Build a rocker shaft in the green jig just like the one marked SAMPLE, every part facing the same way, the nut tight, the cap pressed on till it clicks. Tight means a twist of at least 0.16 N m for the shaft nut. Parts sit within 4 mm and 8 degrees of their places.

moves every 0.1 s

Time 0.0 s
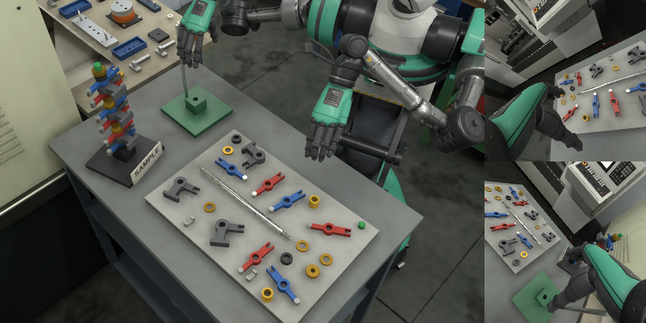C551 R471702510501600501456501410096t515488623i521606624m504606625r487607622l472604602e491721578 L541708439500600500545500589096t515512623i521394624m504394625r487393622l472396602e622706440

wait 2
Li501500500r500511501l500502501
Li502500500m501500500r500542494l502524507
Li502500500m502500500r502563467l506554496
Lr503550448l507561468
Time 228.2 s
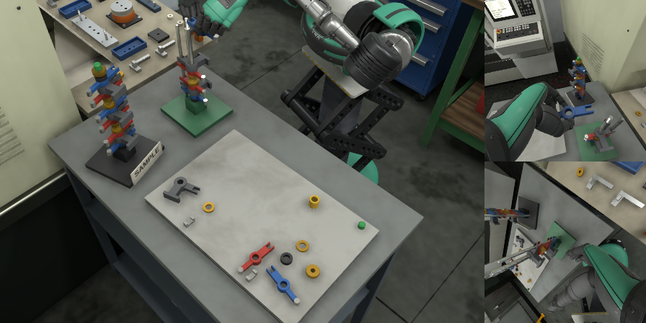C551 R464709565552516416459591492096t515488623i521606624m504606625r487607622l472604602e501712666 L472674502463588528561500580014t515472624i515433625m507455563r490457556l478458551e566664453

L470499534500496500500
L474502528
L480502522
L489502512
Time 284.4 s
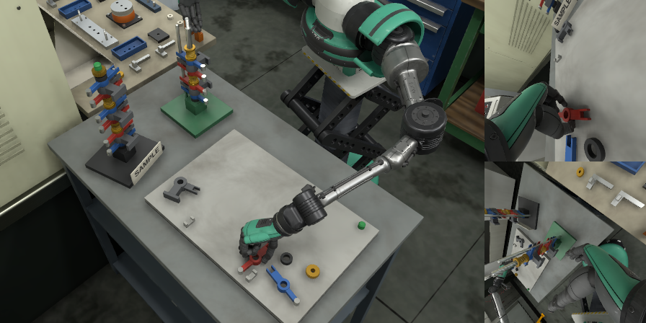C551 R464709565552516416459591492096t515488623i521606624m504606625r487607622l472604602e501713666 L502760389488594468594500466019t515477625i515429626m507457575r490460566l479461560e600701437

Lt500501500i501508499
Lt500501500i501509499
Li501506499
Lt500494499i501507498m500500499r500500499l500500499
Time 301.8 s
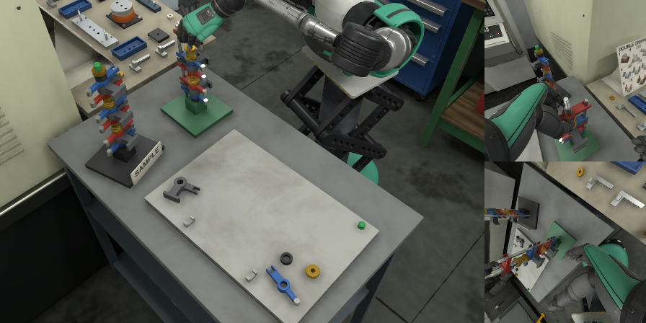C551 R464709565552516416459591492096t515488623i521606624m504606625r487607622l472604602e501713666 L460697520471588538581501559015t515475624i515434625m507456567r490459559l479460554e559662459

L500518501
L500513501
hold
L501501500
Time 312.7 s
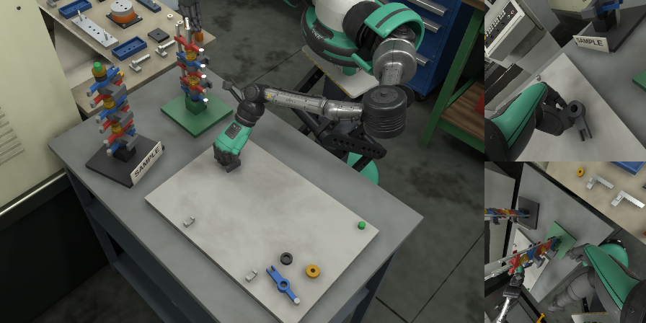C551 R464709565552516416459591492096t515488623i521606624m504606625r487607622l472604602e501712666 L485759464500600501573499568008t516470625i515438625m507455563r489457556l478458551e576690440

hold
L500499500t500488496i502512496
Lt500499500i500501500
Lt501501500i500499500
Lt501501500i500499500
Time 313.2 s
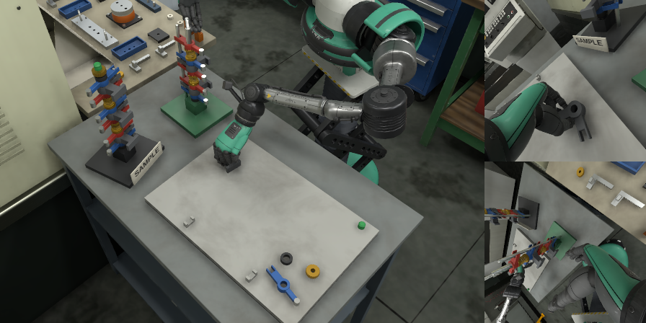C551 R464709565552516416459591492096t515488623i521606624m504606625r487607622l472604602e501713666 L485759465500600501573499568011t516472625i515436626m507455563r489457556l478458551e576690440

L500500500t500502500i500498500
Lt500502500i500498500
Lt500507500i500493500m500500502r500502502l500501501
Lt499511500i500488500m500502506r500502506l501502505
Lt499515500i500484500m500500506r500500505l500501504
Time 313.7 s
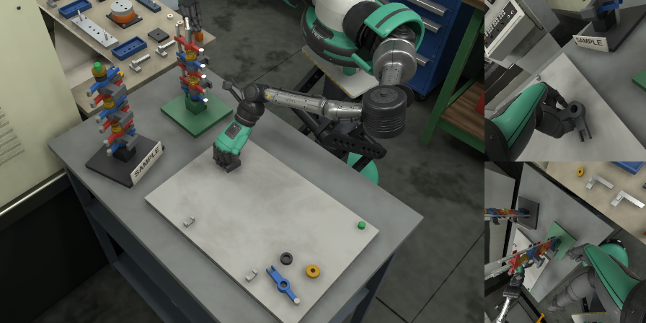C551 R464709565552516416459591492096t515488623i521606624m504606625r487607622l472604602e501713666 L485759465500600501573499568018t516476625i515431626m507455564r490459557l478459552e576690440

Lt499517500i500483500m499500506r500500503l501502504
Lt500518500i500483500m499500506r500500502l501502503
Lt500515499i500486499r500500502l501501503
Lt500509499r500500502
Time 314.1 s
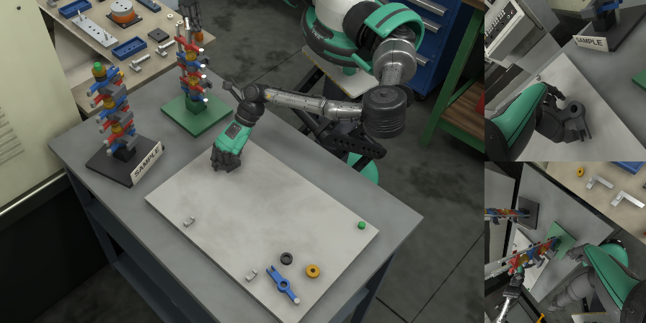C551 R464709565552516416459591492096t515488623i521606624m504606625r487607622l472604602e501713666 L485759465501600501573499568052t515499625i515408626m506456573r490459563l479462558e576690440

Lr500500502
Lt500502500i500499500r500500502l500500501
Ll500500501
Lr500500501
Lt501500500r500501501
L500495500
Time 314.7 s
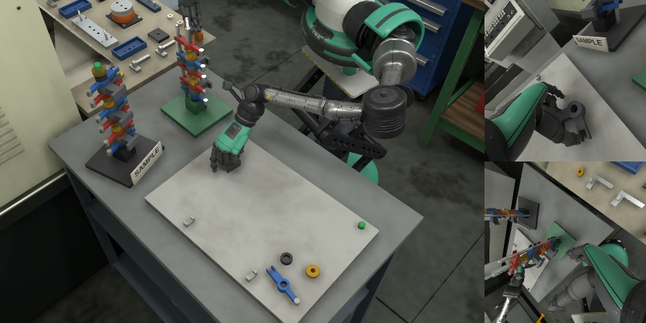C551 R464709565552516416459591492096t515488623i521606624m504606625r487607622l472604602e501713666 L485759465501600501573499568058t514503624i515404625m506456574r490459565l478461559e576690440

L500485500
L500478500502505500500
L501481499505516500500
L502488498508524500500
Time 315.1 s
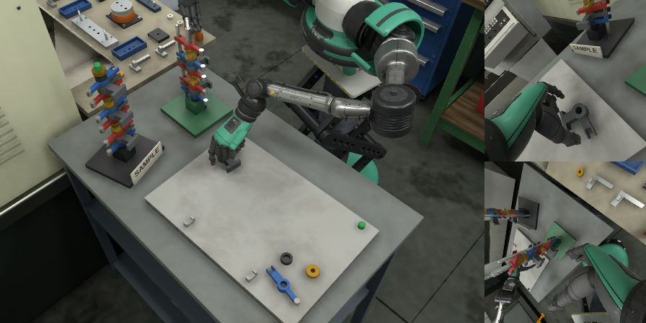C551 R464709565552516416459591492096t515488623i521606624m504606625r487607622l472604602e501712666 L485752465501600505582496557058t515503624i515404625m506456574r490460566l478461559e580689440

L501493497510528500500
L501496497511529499500
L500497498511529500500
L500497498510528500500
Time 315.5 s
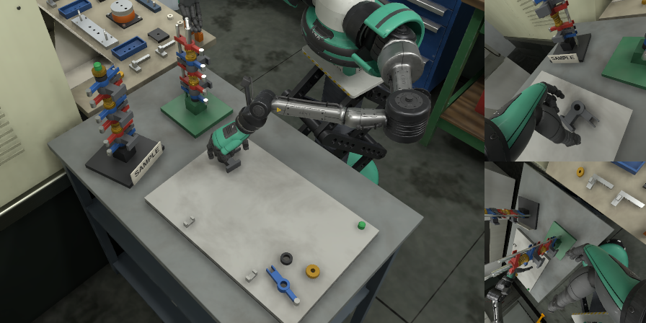C551 R464709565552516416459591492096t515488623i521606624m504606625r487607622l472604602e501713666 L485750464507598518598490518058t515503624i515404625m506456574r490460566l478461559e588691438

L500497498510528500500
L500498498511529500500
L500498499511529500500e487509501
L500498499510529500500
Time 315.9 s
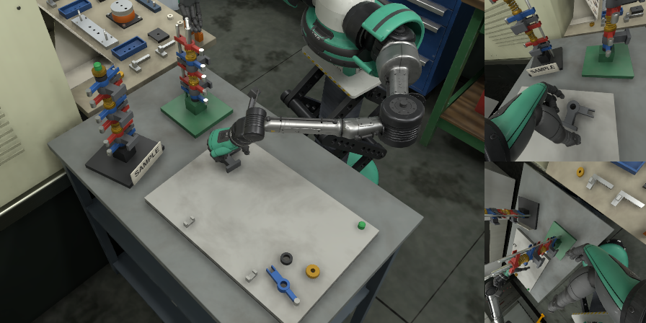C551 R464709565552516416459591492096t515488623i521606624m504606625r487607622l472604602e501713666 L486749464517595527597490476058t515503624i515404625m506456574r490460566l478461559e585695438

L500498499510529499500
L500497500510529499500
L500497500510529500500
L500498500510527500500
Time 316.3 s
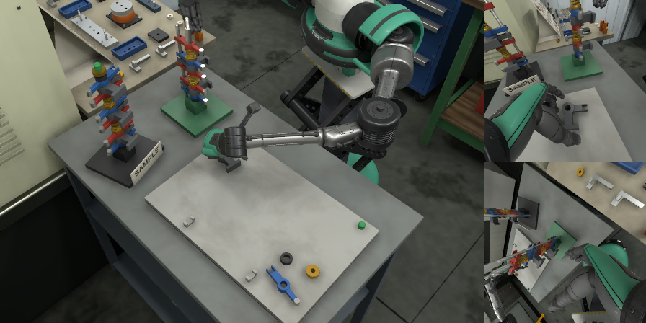C551 R464709565552516416459591492096t515488623i521606624m504606625r487607622l472604602e501713666 L486748464529591531578496438058t515503624i515404625m506456574r490460566l478461559e574700441

L500498500508524499500e466505514
L500499500506517499500
L500499500503509500500
hold
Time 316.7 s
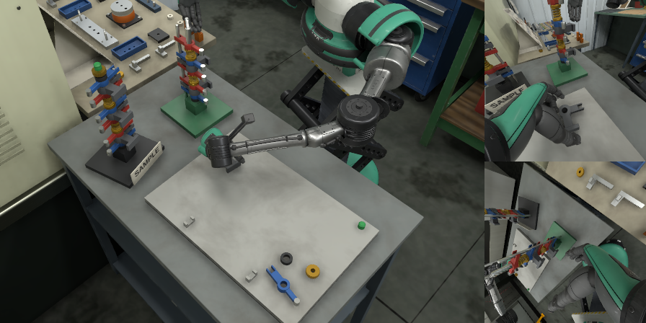C551 R464709565552516416459591492096t515488623i521606624m504606625r487607622l472604602e501713666 L486748464536588531564501423058t515503624i515404625m506456574r490460566l478461559e563702445

hold
hold
hold
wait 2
L497508502500497500500
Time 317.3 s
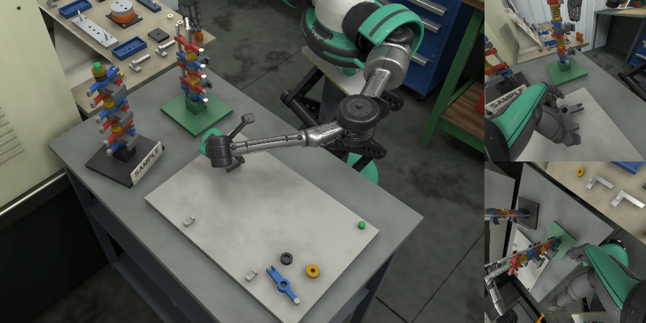C551 R464709565552516416459591492096t515488623i521606624m504606625r487607622l472604602e501713666 L486748464536588530564500423058t515503624i515404625m506456574r490460566l478461559e563702445

L494516504500494500500
L494521505500495500500
L496520503499497500500
L498518502500498500500
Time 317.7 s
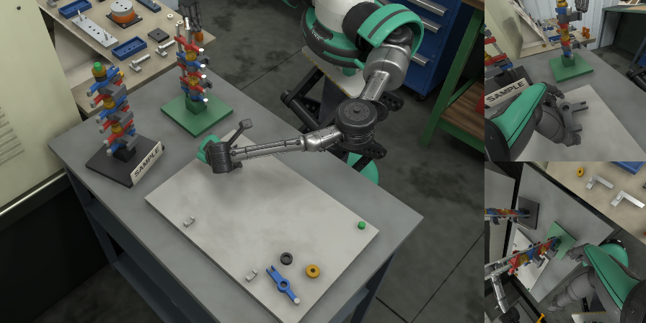C551 R464709565552516416459591492096t515488623i521606624m504606625r487607622l472604602e501713666 L484756465534588532569500427058t515503624i515404625m506456574r490460566l478461559e563705445

L500515501500499500500
L501509500
hold
hold
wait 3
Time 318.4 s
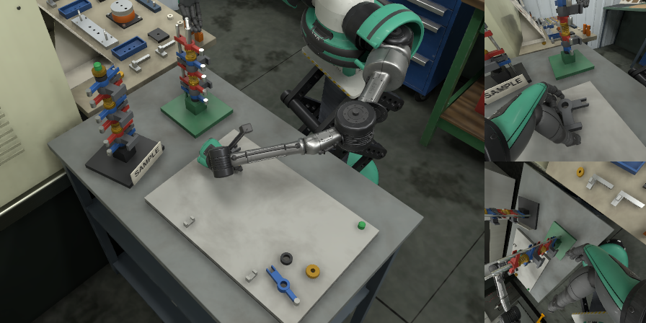C551 R464709565552516416459591492096t515488623i521606624m504606625r487607622l472604602e501713666 L484759466534588533569500428058t515503624i515404625m506456574r490460566l478461559e563707446

hold
Lt500494500i500506500
hold
Lt500495500i500506500
Lt500495500i500506500
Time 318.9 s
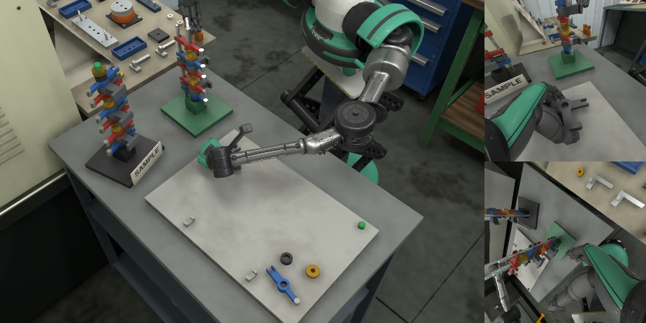C551 R464709565552516416459591492096t515488623i521606624m504606625r487607622l472604602e501713666 L484759466534588533569500428049t515497624i515411625m506456574r490460566l478461559e563707446

Lt500495500i500506500
Lt500495500i500501500
L500500500t500497500i500504500
Lt500489500i501513500m500500498r500499498l500500499
Lt500480499i501522499m500500497r500500497l501500497
Lt501477498i502524498
Lt501476498m500500497r500500497l501499497
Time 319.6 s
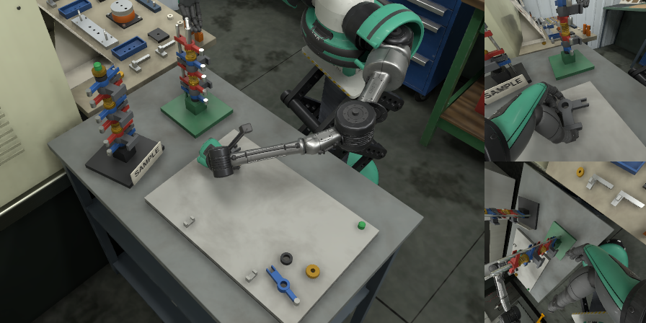C551 R464709565552516416459591492096t515488623i521606624m504606625r487607622l472604602e501713666 L484759466534588533569500428044t515494624i515414625m506456571r490460563l479461557e563707446

Lm501500497r500500497l501499497
Lm501500497
Li501523497m500500497r500499497l500500498
hold
Lm500500497r500499497l500500498
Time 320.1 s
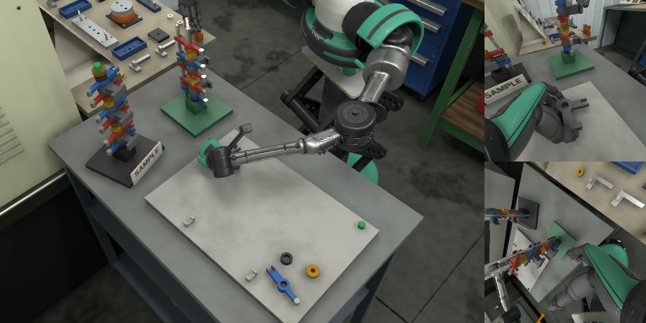C551 R464709565552516416459591492096t515488623i521606624m504606625r487607622l472604602e501713666 L484759466534588533569500428043t515494624i515414625m506456566r490459559l479460553e563707446

hold
Lm500500497r500499498l500499498
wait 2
L500493500m500499499r500499499l500499499
L500482500e502489499
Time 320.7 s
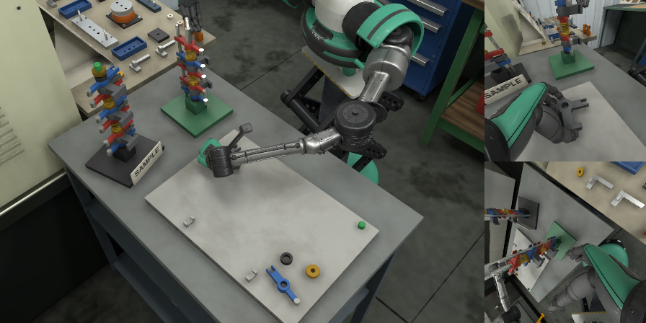C551 R464709565552516416459591492096t515488623i521606624m504606625r487607622l472604602e501713666 L484759466534588532569500428044t515494624i514415625m506456563r490458556l478459551e563707446

L500468502500496500500e507483495
L500457506500491500500e516481491
L500452511500483500500e527481488
L500448517500474500500e536478486
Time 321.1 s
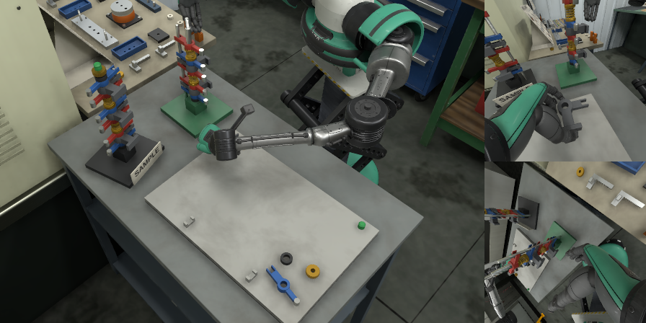C551 R464709565552516416459591492096t515488623i521606624m504606625r487607622l472604602e501713666 L484744468530588536578499437044t514494624i514415625m506455563r490457556l478458550e569700442

L500445520500469501500e539474488
L501446522501467500500
L500444523501467500500
L501447523501467500500
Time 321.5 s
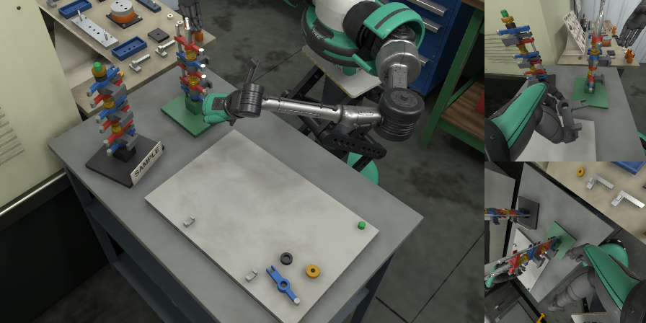C551 R464709565552516416459591492096t515488623i521606624m504606625r487607622l472604602e501712666 L483722477510588546598500478044t514494624i514415625m506455563r490457556l478458550e584690439

L500446523500467500500
L500445523500467500500e511466506
L500445524501467500500t503476498e505461510
L501446524501466500500
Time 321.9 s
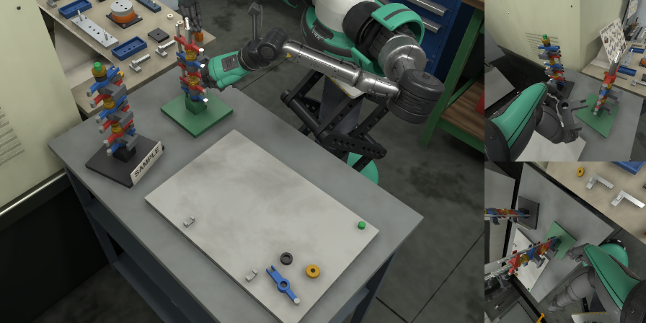C551 R464709565552516416459591492096t515488623i521606624m504606625r487607622l472604602e501713666 L482700487488588545597500525044t514494624i514415625m506455563r490457556l478458550e590676441

L499447525500467500500
L496449527500468500500
L490455530501472499500
L483465534501477499500e468458536
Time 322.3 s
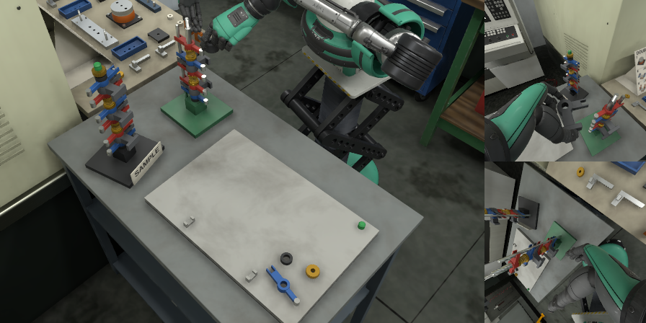C551 R464709565552516416459591492096t515488623i521606624m504606625r487607622l472604602e501713666 L480679498469588536576500565044t515494624i514415625m506455563r490457556l478458550e583659450

L476478537500484499500e465465539
L471489537500490500500e464476536
L471497533e467487530
L476501527
